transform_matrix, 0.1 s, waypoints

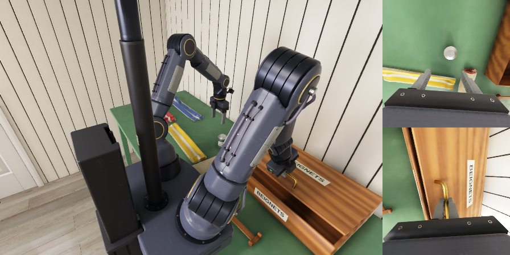R 444 -170 204, 49 0 -87, 87 -1 49, 10. L 490 305 196, 0 0 -100, 0 -100 0, 75. Base. Camera -172 -469 794, 44 71 -55, 85 -53 -1
right matrix: 0.011 0.871 0.492 0.444 1.000 -0.010 -0.005 -0.170 0.001 0.492 -0.871 0.204; gripper: 0.010
left matrix: 1.000 -0.002 0.001 0.490 -0.002 -1.000 -0.002 0.305 0.001 0.002 -1.000 0.196; gripper: 0.075
base: 0.000 0.000 0.000

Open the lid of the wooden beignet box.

right matrix: 0.015 0.866 0.499 0.462 1.000 -0.016 -0.002 -0.171 0.007 0.499 -0.866 0.241; gripper: 0.000
left matrix: 1.000 -0.003 0.002 0.490 -0.003 -1.000 -0.001 0.305 0.002 0.001 -1.000 0.196
